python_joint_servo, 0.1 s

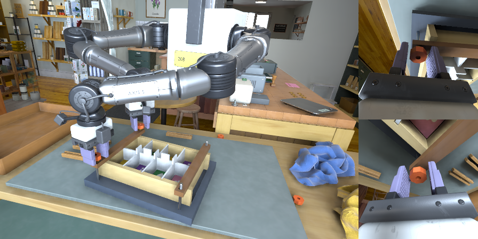R joints 85 24 -108 117 -103 75 -148, 394 -44 120, 0 0 -100, 90 -44 0, 36. L joints 79 5 -93 58 83 -81 148, 624 -2 121, 0 0 -100, -100 -8 0, 36. Torso joints 546. Base. Camera 935 442 454, -79 -47 -39, -53 85 6
right.servo_j([1.488, 0.416, -1.877, 2.038, -1.800, 1.302, -2.588])
right.gripper.move(0.036)
left.servo_j([1.375, 0.089, -1.620, 1.007, 1.440, -1.416, 2.589])
left.gripper.move(0.036)
torso.move(0.546)
base.move(0.000, 0.000, 0.000)

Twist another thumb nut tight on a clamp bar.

right.servo_j([1.489, 0.416, -1.877, 2.038, -1.800, 1.302, -2.596])
left.servo_j([1.375, 0.089, -1.618, 1.008, 1.439, -1.416, 2.597])
